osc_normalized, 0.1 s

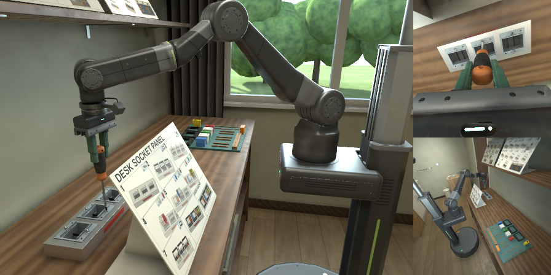R 670 338 223, 0 0 -100, 18 98 0, 31. Base. Camera 216 1050 541, 20 -93 -32, -98 -21 0

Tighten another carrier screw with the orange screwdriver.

[0.001, -0.002, 0.000, 0.005, -0.004, -0.350, 0.61, 0.000, 0.000, 0.000]
